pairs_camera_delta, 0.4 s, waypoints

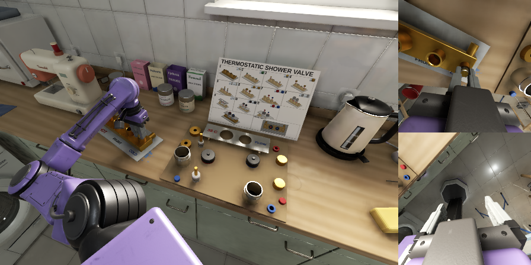R 382 269 207, 0 70 72, 68 53 -51, 94. L -242 7 729, 0 70 72, 93 27 -26, 18. Base. Head 47 46. Camera 604, 0 -70 -72

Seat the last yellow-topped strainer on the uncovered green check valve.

R: position x=+0 y=+0 z=+0 | L: position x=+0 y=+0 z=+0 grip=+11 | base forward=+0 left=+0 turn_left=+0.0
